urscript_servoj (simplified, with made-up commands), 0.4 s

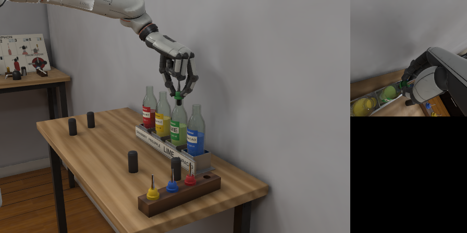R joints 2 23 81 -59 66 48, 739 -141 230, 0 -10 -99, 61 -79 8, 15, tips 20 47 176, 34 81 178, 8 84 179, -14 61 79, -31 60 72. Torso joints 519. Base. Camera 91 -1099 507, 53 80 -30, 83 -55 -1
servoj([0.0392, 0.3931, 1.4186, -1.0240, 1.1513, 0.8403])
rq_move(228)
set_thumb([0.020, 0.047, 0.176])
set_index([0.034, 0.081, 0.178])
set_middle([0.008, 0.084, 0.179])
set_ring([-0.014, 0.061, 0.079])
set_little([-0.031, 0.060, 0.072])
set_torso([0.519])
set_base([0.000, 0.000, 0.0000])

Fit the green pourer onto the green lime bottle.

servoj([0.0389, 0.3935, 1.4187, -1.0252, 1.1508, 0.8416])
rq_move(217)
set_thumb([0.020, 0.044, 0.177])
set_index([0.033, 0.084, 0.178])
set_middle([0.008, 0.088, 0.179])
set_base([0.000, 0.000, 0.0004])
